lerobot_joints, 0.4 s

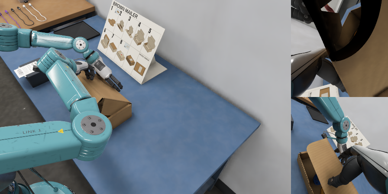R joints 72 23 -79 111 36 -79 60, 473 -2 990, 5 0 -100, 91 41 4, 70, tips 15 4 125, 21 89 126, 4 89 126. L joints 72 11 -84 42 112 -40 -85, 622 29 873, 34 -8 -94, -1 100 -9, 96, tips 14 9 124, 21 -103 125, 4 -102 125. Torso joints 356. Base. Camera 219 -633 1597, 47 49 -73, 73 -68 0
{"right_j1.pos": 72.0, "right_j2.pos": 22.8, "right_j3.pos": -78.7, "right_j4.pos": 110.6, "right_j5.pos": 36.1, "right_j6.pos": -79.5, "right_j7.pos": 60.0, "right_grip.pos": 73, "right_thumb_x.pos": 15.4, "right_thumb_y.pos": 4.0, "right_thumb_z.pos": 124.5, "right_index_x.pos": 21.0, "right_index_y.pos": 88.8, "right_index_z.pos": 125.7, "right_middle_x.pos": 3.8, "right_middle_y.pos": 88.9, "right_middle_z.pos": 125.6, "left_j1.pos": 71.7, "left_j2.pos": 10.7, "left_j3.pos": -84.5, "left_j4.pos": 42.2, "left_j5.pos": 112.1, "left_j6.pos": -40.0, "left_j7.pos": -85.2, "left_grip.pos": 100, "left_thumb_x.pos": 14.1, "left_thumb_y.pos": 8.7, "left_thumb_z.pos": 124.0, "left_index_x.pos": 20.7, "left_index_y.pos": -102.6, "left_index_z.pos": 125.3, "left_middle_x.pos": 4.0, "left_middle_y.pos": -101.9, "left_middle_z.pos": 125.4, "t1.pos": 356.0, "forward.pos": 0.0, "left.pos": 0.0, "turn_left.pos": 0.0}

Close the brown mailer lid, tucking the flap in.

{"right_j1.pos": 70.0, "right_j2.pos": 23.2, "right_j3.pos": -80.6, "right_j4.pos": 111.7, "right_j5.pos": 30.1, "right_j6.pos": -78.4, "right_j7.pos": 61.7, "right_grip.pos": 71, "right_thumb_x.pos": 15.1, "right_thumb_y.pos": 4.4, "right_thumb_z.pos": 124.5, "right_index_x.pos": 21.0, "right_index_y.pos": 87.1, "right_index_z.pos": 125.9, "right_middle_x.pos": 3.8, "right_middle_y.pos": 89.0, "right_middle_z.pos": 125.6, "left_j1.pos": 71.6, "left_j2.pos": 10.7, "left_j3.pos": -84.4, "left_j4.pos": 42.3, "left_j5.pos": 112.1, "left_j6.pos": -39.9, "left_j7.pos": -85.2, "left_grip.pos": 100, "left_thumb_x.pos": 16.0, "left_thumb_y.pos": 9.3, "left_thumb_z.pos": 124.1, "left_index_x.pos": 20.9, "left_index_y.pos": -102.3, "left_index_z.pos": 125.4, "left_middle_x.pos": 4.1, "left_middle_y.pos": -102.1, "left_middle_z.pos": 125.4, "t1.pos": 355.9, "forward.pos": 0.1, "left.pos": 0.2, "turn_left.pos": 0.0}
